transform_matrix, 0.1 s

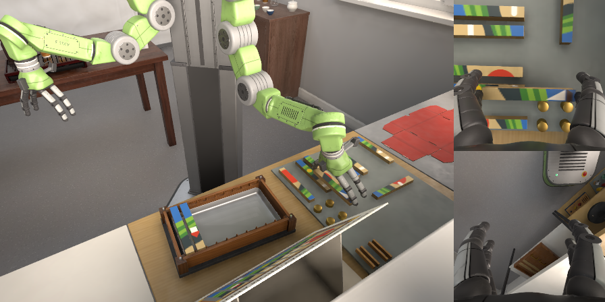R 349 -385 235, 0 0 -100, 0 100 0, 126, tips 18 -74 147, 18 74 147, -18 74 147, -18 -74 147. L 258 550 57, -26 27 -93, 73 68 -1, 126, tips 19 83 141, 18 -84 141, -18 -89 138, -18 88 138. Base. Camera 1009 426 721, -75 -24 -61, -28 96 -3
right matrix: -1.000 0.000 -0.001 0.349 0.000 1.000 0.002 -0.385 0.001 0.002 -1.000 0.235; gripper: 0.126; thumb: 0.018 -0.074 0.147; index: 0.018 0.074 0.147; middle: -0.018 0.074 0.147; ring: -0.018 -0.074 0.147
left matrix: -0.630 0.733 -0.256 0.258 0.682 0.680 0.269 0.550 0.371 -0.006 -0.929 0.057; gripper: 0.126; thumb: 0.019 0.083 0.141; index: 0.018 -0.084 0.141; middle: -0.018 -0.089 0.138; ring: -0.018 0.088 0.138
base: 0.000 0.000 0.000

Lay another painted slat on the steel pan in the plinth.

right matrix: -1.000 0.000 -0.001 0.349 0.000 1.000 0.001 -0.385 0.001 0.001 -1.000 0.235
left matrix: -0.630 0.735 -0.251 0.281 0.681 0.678 0.276 0.600 0.373 0.003 -0.928 0.055; thumb: 0.019 0.084 0.141; middle: -0.018 -0.066 0.147; ring: -0.018 0.066 0.147
